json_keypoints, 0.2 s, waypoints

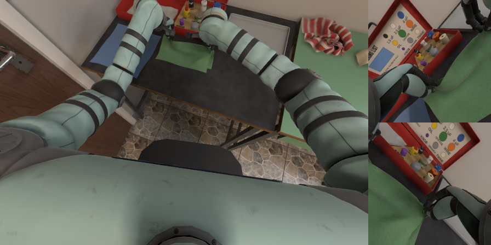R 613 -26 52, 0 0 -100, 97 -23 0, 0, tips 14 38 103, 19 47 104, 3 42 103. L 639 153 58, 0 0 -100, -97 23 0, 0, tips 10 -38 103, 19 -43 106, 4 -53 104. Base. Head 8 66. Camera 110 9 548, 29 6 -95, 14 -99 -2
{"right": {"points": [613.0, -26.3, 172.0, 603.5, -23.7, 51.9, 623.0, -28.3, 52.0], "thumb": [14.4, 37.7, 102.9], "index": [19.1, 47.3, 103.9], "middle": [3.1, 42.2, 102.8]}, "left": {"points": [638.9, 152.7, 177.9, 629.5, 155.4, 57.9, 649.0, 150.9, 57.9], "thumb": [9.6, -38.4, 103.0], "index": [18.6, -43.1, 105.8], "middle": [3.8, -53.4, 104.2]}, "base": [0.0, 0.0, 0.000], "head": [0.140, 1.152]}

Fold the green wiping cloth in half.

{"right": {"points": [608.2, -24.6, 187.2, 598.5, -22.1, 67.2, 618.0, -26.7, 67.2], "thumb": [17.6, 63.4, 87.4], "index": [16.4, 30.4, 95.7], "middle": [3.9, 36.2, 99.7]}, "left": {"points": [637.3, 152.6, 192.0, 627.8, 155.3, 72.0, 647.2, 150.8, 72.1], "thumb": [16.7, -65.8, 86.8], "index": [14.7, -19.5, 92.9], "middle": [3.7, -44.8, 100.6]}, "base": [-0.1, -0.1, 0.000]}
